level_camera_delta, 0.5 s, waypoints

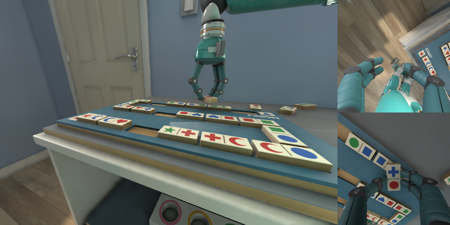R 116 50 344, 1 100 0, 95 -1 31, 25, tips 0 -21 145, 12 21 147, -12 20 147. L -364 -92 202, -1 100 0, 86 1 51, 45, tips 0 31 145, 12 -30 147, -12 -30 147. Base. Head 6 17. Camera 125, 0 30 96, 100 0 0

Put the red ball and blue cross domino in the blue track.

R388504454499410500485t500510497i500493498m500492497 L500500500500500500501t500501500i500500500m500500500 B500500500 E500500
